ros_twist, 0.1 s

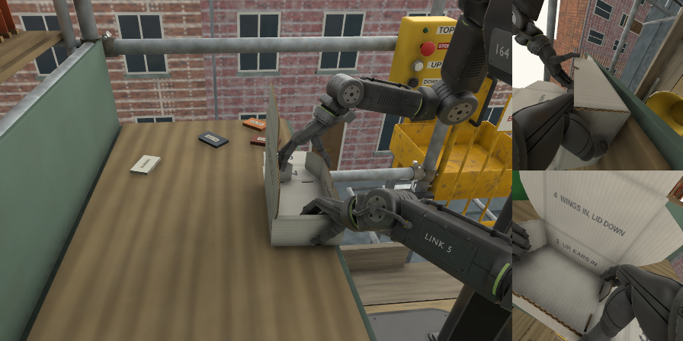R 399 -216 77, -6 26 -96, 100 -6 -7, 81, tips 13 -17 99, 17 96 100, 5 100 99, -12 98 98, -24 92 82. L 421 -23 39, 53 -6 -85, -2 100 -8, 20, tips 7 -21 104, 18 -53 106, 4 -55 105, -11 -54 102, -24 -53 92. Base. Camera 605 507 559, -10 -83 -56, -99 11 1

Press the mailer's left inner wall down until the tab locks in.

right_twist: {linear: {x: 0.000, y: 0.000, z: 0.000}, angular: {x: 0.00, y: 0.00, z: 0.00}}
right_gripper: {position: 0.081}
right_thumb: {thumb_x: 0.001, thumb_y: 0.024, thumb_z: 0.007}
right_index: {index_x: 0.000, index_y: -0.020, index_z: 0.012}
right_middle: {middle_x: 0.000, middle_y: -0.015, middle_z: 0.005}
right_ring: {ring_x: -0.009, ring_y: -0.019, ring_z: 0.009}
right_little: {little_x: 0.000, little_y: -0.002, little_z: 0.013}
left_twist: {linear: {x: 0.000, y: 0.000, z: 0.000}, angular: {x: 0.00, y: 0.00, z: 0.00}}
left_gripper: {position: 0.018}
left_thumb: {thumb_x: 0.000, thumb_y: 0.000, thumb_z: 0.000}
left_index: {index_x: 0.000, index_y: 0.000, index_z: 0.000}
left_middle: {middle_x: 0.000, middle_y: 0.000, middle_z: 0.000}
left_ring: {ring_x: 0.000, ring_y: 0.000, ring_z: 0.000}
left_little: {little_x: 0.000, little_y: 0.000, little_z: 0.000}
cmd_vel: {linear: {x: 0.000, y: 0.000}, angular: {z: 0.00}}
